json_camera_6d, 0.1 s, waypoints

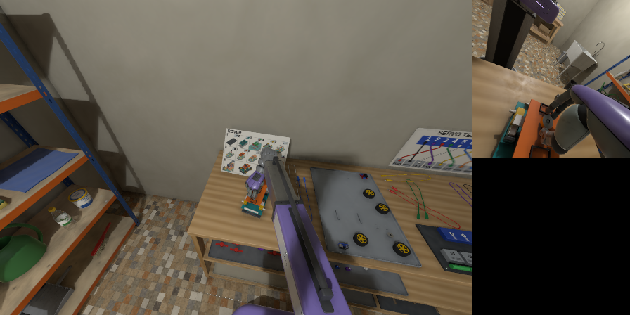R 103 200 941, -1 75 66, -64 50 -58, 26, tips 15 27 122, 24 69 123, 6 67 123, -9 31 78, -18 32 70. Base. Camera 1680, 0 -76 -65
{"arm": {"position": [0.103, 0.200, 0.941], "rotation": [0.768, 0.424, -0.480, -0.640, 0.502, -0.582], "gripper": 0.026, "thumb": [0.015, 0.027, 0.122], "index": [0.024, 0.069, 0.123], "middle": [0.006, 0.067, 0.123], "ring": [-0.009, 0.031, 0.078], "little": [-0.018, 0.032, 0.070]}, "base": [0.000, 0.000, 0.000]}

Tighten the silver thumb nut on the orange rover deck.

{"arm": {"position": [0.103, 0.200, 0.941], "rotation": [0.774, 0.412, -0.480, -0.633, 0.501, -0.590], "gripper": 0.018, "thumb": [0.015, 0.031, 0.122], "index": [0.024, 0.065, 0.123], "middle": [0.006, 0.062, 0.123], "ring": [-0.008, 0.031, 0.077], "little": [-0.018, 0.033, 0.071]}, "base": [-0.001, 0.001, 0.000]}
